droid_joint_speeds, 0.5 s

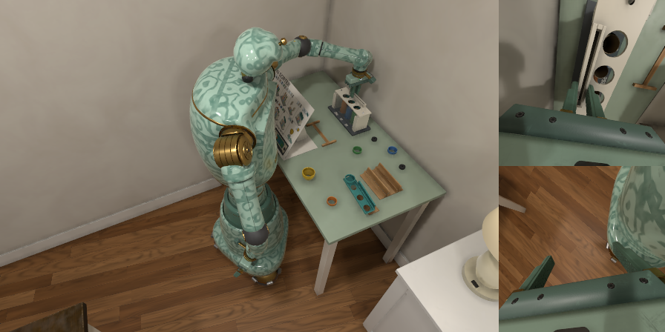R joints 24 26 -123 52 -122 31 -117, 22 -298 480, -41 -5 -91, 20 97 -15, 110. L joints 60 67 -62 72 108 -97 -25, 469 532 891, -1 0 -100, -84 -54 0, 16. Torso joints 351. Base. Camera 308 -869 1956, -20 61 -77, 97 21 -8

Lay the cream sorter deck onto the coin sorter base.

[0.00, 0.00, 0.00, 0.00, 0.00, 0.00, 0.00, 0.00, 0.00, -0.01, 0.01, -0.03, 0.00, 0.01, -0.03, 0.92, 0.000, 0.000, 0.000, 0.000]
